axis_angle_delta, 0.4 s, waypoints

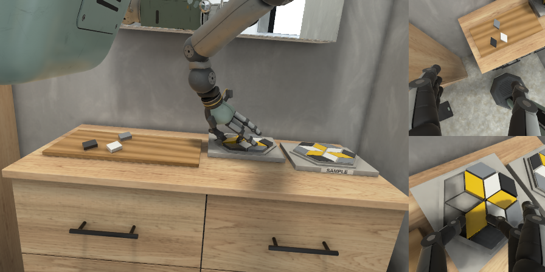R 672 -333 44, 35 -47 -81, -55 -80 23, 35, tips 0 -29 145, 23 87 141, 0 24 146, -23 87 141. L 425 265 333, 41 -13 -90, -51 -85 -11, 126, tips 0 76 145, 23 -74 147, 0 -74 147, -23 -74 147. Base. Camera -208 -209 315, 96 -4 -29, -2 -100 7

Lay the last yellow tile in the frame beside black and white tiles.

right position: 0.0 0.1 0.0; rotation: 0.96 0.11 0.26 0.1; gripper: 3.8; thumb: 0.0 -0.1 0.0; index: 0.0 0.1 -0.1; middle: 0.0 0.1 0.0; ring: 0.0 0.1 -0.1
left position: 0.0 0.0 0.0
base: 0.0 0.0 0.0
